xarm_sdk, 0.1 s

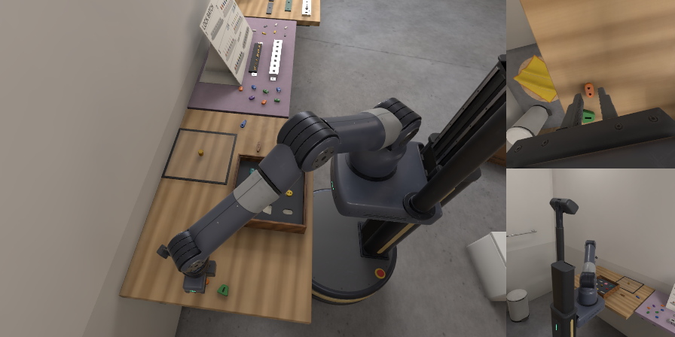R 537 410 37, 0 0 -100, 7 -100 0, 28. Base. Camera 382 596 871, 6 -56 -83, -99 -12 1
arm.set_servo_cartesian([536.8, 410.2, 37.1, -179.9, 0.3, 3.9])
arm.set_gripper_position(219)
base.move(0.0, 0.0, 0.0)

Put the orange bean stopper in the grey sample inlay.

arm.set_servo_cartesian([537.5, 410.9, 30.0, -179.9, -0.2, 1.4])
base.move(0.1, 0.1, 0.0)
